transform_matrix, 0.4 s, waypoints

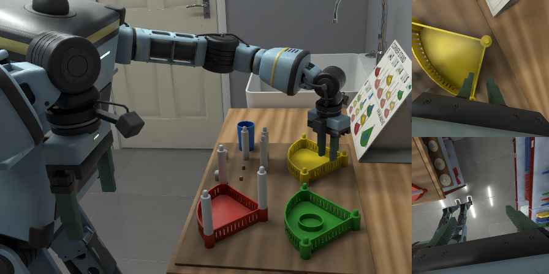R 268 -373 327, 0 0 -100, 0 -100 0, 110. L 630 308 74, 1 1 -100, 71 -71 0, 30. Base. Camera 551 -901 676, -19 89 -41, 98 18 -7
right matrix: 1.000 0.000 0.002 0.268 0.000 -1.000 0.001 -0.373 0.002 -0.001 -1.000 0.327; gripper: 0.110
left matrix: 0.709 0.705 0.005 0.630 0.705 -0.709 0.009 0.308 0.010 -0.002 -1.000 0.074; gripper: 0.030
base: 0.000 0.000 0.000

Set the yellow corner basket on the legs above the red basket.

left matrix: 0.703 0.711 0.000 0.626 0.711 -0.703 0.004 0.310 0.002 -0.003 -1.000 0.030
